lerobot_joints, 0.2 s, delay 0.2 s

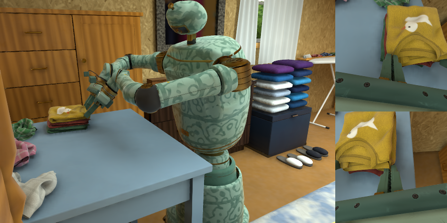R joints 92 80 -83 134 70 -70 75, 526 -304 877, 66 11 -75, 15 -99 0, 3. L joints 94 -7 -86 91 67 -103 109, 548 -164 883, 67 -24 -71, -34 -94 0, 2. Torso joints 191. Base. Camera 748 876 1204, -47 -83 -30, -87 50 -1
{"right_j1.pos": 92.0, "right_j2.pos": 79.7, "right_j3.pos": -83.1, "right_j4.pos": 134.3, "right_j5.pos": 69.9, "right_j6.pos": -70.3, "right_j7.pos": 75.3, "right_grip.pos": 3, "left_j1.pos": 94.1, "left_j2.pos": -7.1, "left_j3.pos": -86.0, "left_j4.pos": 91.0, "left_j5.pos": 66.8, "left_j6.pos": -102.6, "left_j7.pos": 108.9, "left_grip.pos": 2, "t1.pos": 190.8, "forward.pos": 0.0, "left.pos": 0.0, "turn_left.pos": 0.0}

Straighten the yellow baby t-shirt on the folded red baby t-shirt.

{"right_j1.pos": 91.8, "right_j2.pos": 81.2, "right_j3.pos": -82.9, "right_j4.pos": 134.7, "right_j5.pos": 69.7, "right_j6.pos": -69.5, "right_j7.pos": 75.3, "right_grip.pos": 18, "left_j1.pos": 94.0, "left_j2.pos": -6.2, "left_j3.pos": -86.0, "left_j4.pos": 92.3, "left_j5.pos": 67.0, "left_j6.pos": -103.4, "left_j7.pos": 109.2, "left_grip.pos": 13, "t1.pos": 190.8, "forward.pos": 0.0, "left.pos": -0.1, "turn_left.pos": 0.0}
